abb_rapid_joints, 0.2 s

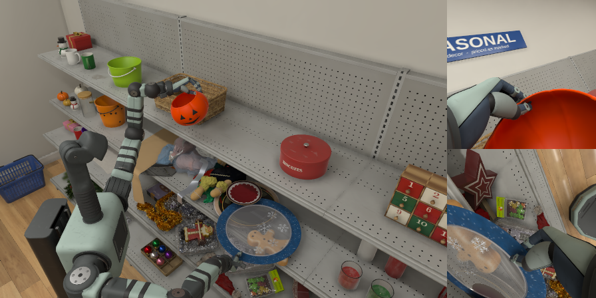R joints 90 19 67 87 23 8 100, 582 75 904, 55 83 -13, -7 -11 -99, 0, tips 13 29 104, 18 39 104, 3 41 103, -11 39 102. L joints 156 75 105 80 80 14 -60, 420 505 1472, 84 -14 -52, -53 -44 -73, 0, tips 14 -34 104, 20 -43 106, 4 -43 104, -11 -39 101. Torso joints 738. Camera 482 -791 2079, 3 82 -58, 100 -4 0
T_ROB_R: MoveAbsJ [90.3,18.6,67.3,87.4,22.6,8.1,99.5], vmax, fine, tool0;
T_ROB_R: g_MoveTo 0.0;
T_ROB_R: Set_thumb [12.8,29.4,104.4];
T_ROB_R: Set_index [18.1,39.0,104.4];
T_ROB_R: Set_middle [3.3,40.6,103.1];
T_ROB_R: Set_ring [-10.6,39.5,102.4];
T_ROB_L: MoveAbsJ [156.0,74.5,104.9,79.7,80.0,13.6,-60.2], vmax, fine, tool0;
T_ROB_L: g_MoveTo 0.0;
T_ROB_L: Set_thumb [13.8,-34.0,104.1];
T_ROB_L: Set_index [19.6,-43.0,105.7];
T_ROB_L: Set_middle [4.1,-43.4,104.4];
T_ROB_L: Set_ring [-10.5,-38.9,101.4];
Set_torso [737.9];

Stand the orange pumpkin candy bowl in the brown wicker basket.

T_ROB_R: MoveAbsJ [90.3,18.6,67.3,87.3,22.6,8.0,99.5], vmax, fine, tool0;
T_ROB_R: g_MoveTo 0.6;
T_ROB_R: Set_thumb [14.9,51.8,95.3];
T_ROB_R: Set_index [16.1,27.0,98.8];
T_ROB_R: Set_middle [3.3,39.0,102.3];
T_ROB_R: Set_ring [-9.8,34.3,99.4];
T_ROB_L: MoveAbsJ [159.0,66.1,101.5,66.4,78.0,23.4,-64.9], vmax, fine, tool0;
T_ROB_L: g_MoveTo 0.5;
T_ROB_L: Set_thumb [16.2,-54.5,94.1];
T_ROB_L: Set_index [15.9,-28.1,98.7];
T_ROB_L: Set_middle [4.3,-39.1,102.1];
T_ROB_L: Set_ring [-10.0,-36.6,100.1];
